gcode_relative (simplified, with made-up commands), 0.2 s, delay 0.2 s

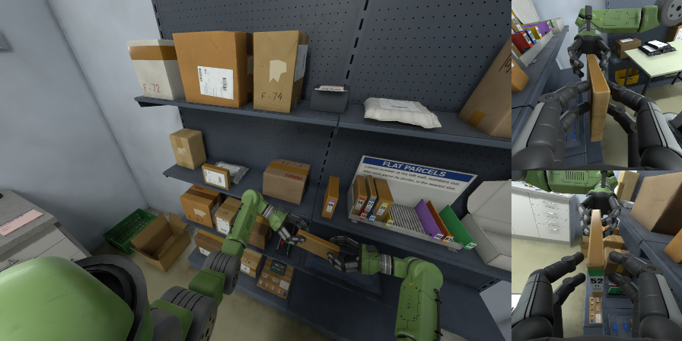R 576 -87 1022, 9 95 -28, 98 -3 20, 35, tips 18 -26 146, 18 26 147, -18 26 146, -18 -26 146. L 578 31 1041, -11 -93 -35, -97 17 -15, 18, tips 18 17 147, 18 -17 147, -18 -17 146, -18 17 146. Base. Head 23 34. Camera 116 36 1651, 76 33 -56, 40 -92 0

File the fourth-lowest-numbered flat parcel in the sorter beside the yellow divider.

T1 G91 G1 X0.0 Y0.0 Z0.0 A0.0 B0.0 C0.0 S25.5
T1 M100 (thumb) 0.0 3.5 0.0
T1 M100 (index) 0.0 -3.9 0.0
T1 M100 (middle) 0.0 -4.1 0.0
T1 M100 (ring) 0.0 3.3 0.0
T2 G91 G1 X0.0 Y0.0 Z0.0 A0.0 B0.0 C0.0 S2.8
